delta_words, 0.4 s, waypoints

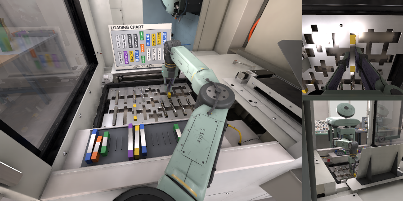R 105 443 627, 0 100 0, 99 0 14, 14. Base. Head -8 41. Camera 542, 0 66 75, 100 0 0

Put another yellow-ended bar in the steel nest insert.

R right 1 down 3 close 14 B500500500
